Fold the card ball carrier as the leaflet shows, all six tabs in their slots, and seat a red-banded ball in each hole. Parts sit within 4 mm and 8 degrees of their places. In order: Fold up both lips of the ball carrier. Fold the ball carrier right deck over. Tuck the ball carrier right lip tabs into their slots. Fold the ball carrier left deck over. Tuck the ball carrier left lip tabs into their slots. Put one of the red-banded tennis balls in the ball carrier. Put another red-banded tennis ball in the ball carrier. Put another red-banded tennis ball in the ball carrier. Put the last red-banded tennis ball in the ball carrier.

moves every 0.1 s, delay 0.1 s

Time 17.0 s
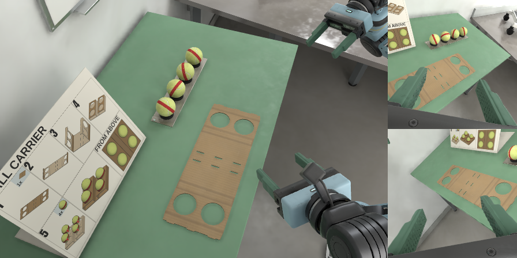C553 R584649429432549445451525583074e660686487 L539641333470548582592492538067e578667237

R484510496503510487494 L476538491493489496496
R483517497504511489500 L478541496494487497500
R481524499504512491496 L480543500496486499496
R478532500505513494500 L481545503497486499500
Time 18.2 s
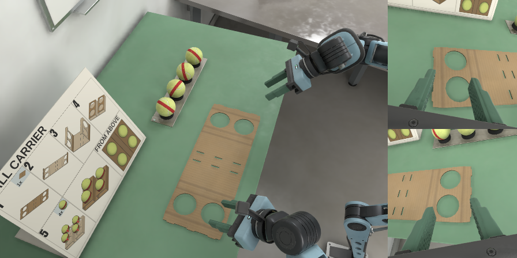C553 R554693431427568503514510599047e643691479 L513696333435563543553497585046e579685243

R479540504506513502500 L488533502498489500500e499517516
R483533503506511502500 L490526502498491500500
R487526502505508501497 L492522501498493500500
R491518502503506501500e493500496 L494515501499495500500
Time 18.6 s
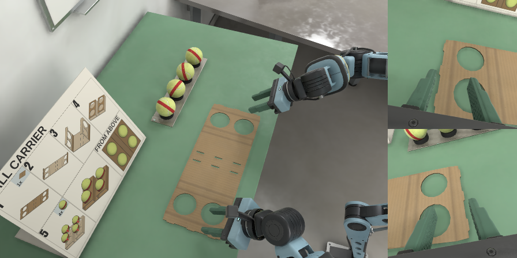C553 R546709432427565522531502595044e638699471 L507709334430564531540499592046e579693250

R494513502502504501500e493490504 L497510501499497500497
R497506502501502500500e496490505 L499505500500498500497
hold
hold
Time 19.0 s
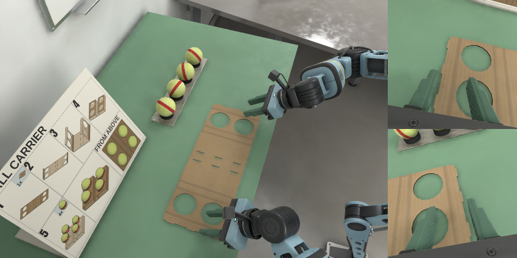C553 R543713433428564527536500593044e636698470 L506713335428564527535500594043e579695253

hold
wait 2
R499504500e500497502 L500504501
R499510500e500494505 L499510501
R498514501e499490507 L499517501
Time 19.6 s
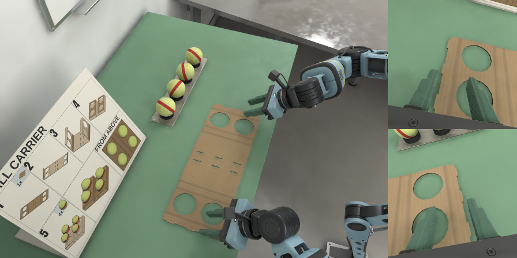C553 R543715433428564527536500593044e636696471 L506715335428564527535500594043e579696253

R498516501e499488507 L499519500
R499514501e499489506 L500516500
R500510500e499491505 L500511500
R500506499e498494503 L500507500
